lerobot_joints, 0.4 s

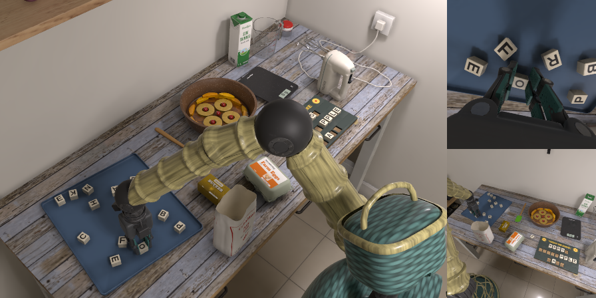R joints 150 -11 18 105 0 -43 44, 685 16 32, 0 0 -100, -39 -92 0, 27. Torso joints 481. Base. Camera 147 506 1217, 33 -59 -74, -85 -52 4
{"j1.pos": 149.7, "j2.pos": -10.8, "j3.pos": 18.2, "j4.pos": 105.2, "j5.pos": 0.1, "j6.pos": -43.0, "j7.pos": 43.8, "grip.pos": 24, "t1.pos": 481.0, "forward.pos": 0.0, "left.pos": 0.0, "turn_left.pos": 0.0}

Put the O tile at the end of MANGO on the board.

{"j1.pos": 152.6, "j2.pos": -9.4, "j3.pos": 17.7, "j4.pos": 104.9, "j5.pos": 0.3, "j6.pos": -46.5, "j7.pos": 43.6, "grip.pos": 0, "t1.pos": 481.0, "forward.pos": 0.0, "left.pos": 0.0, "turn_left.pos": 0.0}
